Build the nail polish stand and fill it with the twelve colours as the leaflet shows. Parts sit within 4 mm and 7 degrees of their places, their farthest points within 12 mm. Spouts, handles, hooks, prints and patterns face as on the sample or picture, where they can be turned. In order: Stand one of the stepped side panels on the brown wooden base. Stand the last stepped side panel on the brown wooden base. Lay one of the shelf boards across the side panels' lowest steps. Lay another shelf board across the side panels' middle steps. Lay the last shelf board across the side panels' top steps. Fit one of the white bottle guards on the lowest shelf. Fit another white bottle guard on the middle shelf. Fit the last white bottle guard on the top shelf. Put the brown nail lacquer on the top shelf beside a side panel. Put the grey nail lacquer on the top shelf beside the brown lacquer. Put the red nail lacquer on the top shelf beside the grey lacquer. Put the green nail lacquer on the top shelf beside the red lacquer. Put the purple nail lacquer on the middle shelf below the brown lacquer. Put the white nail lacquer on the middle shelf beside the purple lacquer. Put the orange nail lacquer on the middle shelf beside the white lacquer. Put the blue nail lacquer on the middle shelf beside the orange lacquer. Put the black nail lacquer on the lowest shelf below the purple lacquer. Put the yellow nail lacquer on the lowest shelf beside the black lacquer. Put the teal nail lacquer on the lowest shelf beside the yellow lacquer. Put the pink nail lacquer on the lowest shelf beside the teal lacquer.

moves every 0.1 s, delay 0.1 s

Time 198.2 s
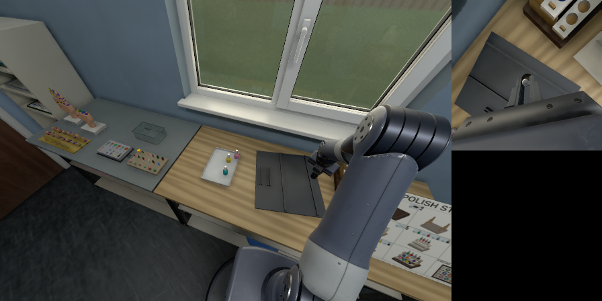C549 R615667363526594523564501423014e574547300

R550502483500507500500
R552503483500507500500
R552503484500507499500
R552502485500506499500
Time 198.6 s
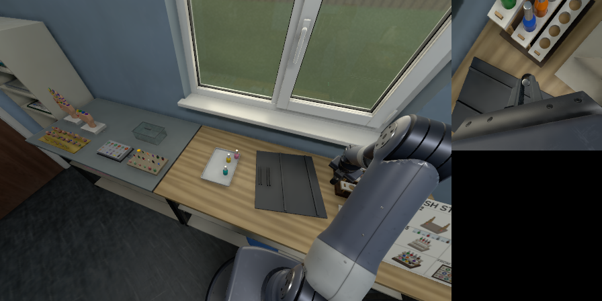C549 R641669355529594519554501416014e588553297

R552502486500506500500
R552503487500507500500
R552503487500507499500
R552502486500507499500
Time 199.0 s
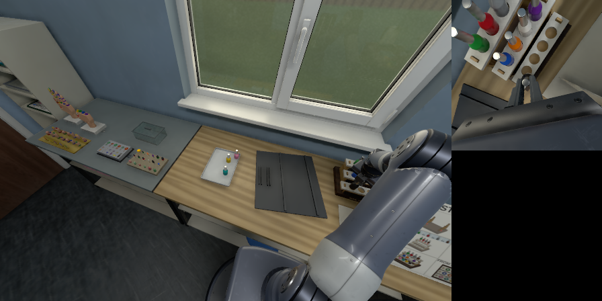C549 R661670350530594516547501412014e597558295

R552502486500507500500
R549502488500506500500
R545502489500506499500
R535501491501505499500
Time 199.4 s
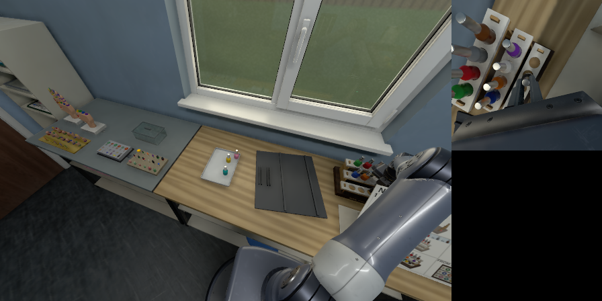C549 R683671345531594513538501407014e608568293

R524501493501503499500
R511499496
hold
R499498500
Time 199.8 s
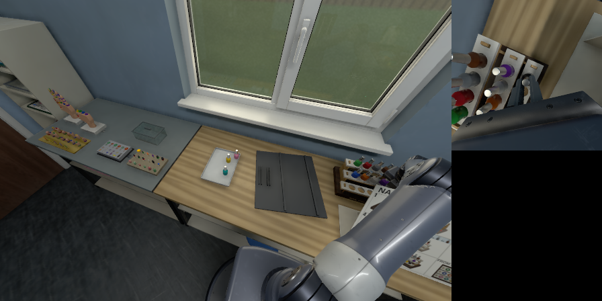C549 R692672343532594513534501406014e613575292

hold
R499500499
R499505499
R499511499
R499512500
